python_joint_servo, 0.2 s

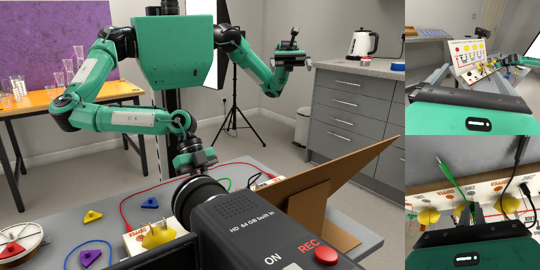R joints 61 27 -76 89 32 -65 56, 732 -87 75, 62 11 -77, -18 98 -1, 11. L joints -13 46 29 142 -109 49 -4, 475 323 339, 85 -49 -18, -50 -86 -2, 110. Torso joints 613. Camera 1319 -284 507, -88 28 -38, 32 95 -3
right.servo_j([1.062, 0.477, -1.321, 1.553, 0.567, -1.130, 0.971])
right.gripper.move(0.011)
left.servo_j([-0.235, 0.804, 0.508, 2.483, -1.909, 0.850, -0.067])
left.gripper.move(0.110)
torso.move(0.613)

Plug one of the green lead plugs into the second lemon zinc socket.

right.servo_j([1.052, 0.478, -1.321, 1.551, 0.556, -1.117, 0.976])
right.gripper.move(0.000)
